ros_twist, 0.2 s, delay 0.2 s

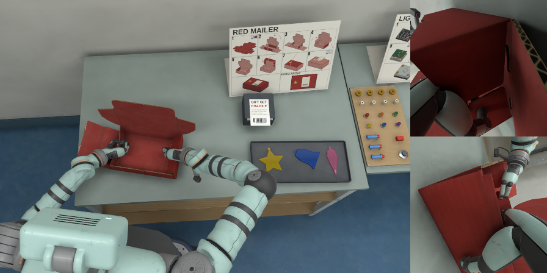R 496 -54 31, 46 9 -88, -7 100 6, 39, tips 13 16 104, 18 68 105, 3 67 105. L 500 161 45, 88 12 -47, -13 99 1, 0, tips 15 -30 91, 16 -41 92, 5 -38 52. Base. Camera 66 -250 1395, 35 7 -93, 20 -98 1

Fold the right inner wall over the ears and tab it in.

right_twist: {linear: {x: 0.000, y: -0.013, z: -0.008}, angular: {x: -0.18, y: -0.01, z: -0.08}}
right_gripper: {position: 0.013}
right_thumb: {thumb_x: 0.003, thumb_y: 0.020, thumb_z: -0.005}
right_index: {index_x: -0.002, index_y: -0.013, index_z: -0.003}
right_middle: {middle_x: 0.000, middle_y: -0.012, middle_z: 0.002}
left_twist: {linear: {x: 0.000, y: 0.000, z: 0.000}, angular: {x: 0.00, y: 0.00, z: 0.00}}
left_gripper: {position: 0.001}
left_thumb: {thumb_x: 0.000, thumb_y: 0.000, thumb_z: 0.000}
left_index: {index_x: 0.000, index_y: 0.000, index_z: 0.000}
left_middle: {middle_x: 0.000, middle_y: 0.000, middle_z: 0.000}
cmd_vel: {linear: {x: 0.000, y: 0.000}, angular: {z: 0.00}}
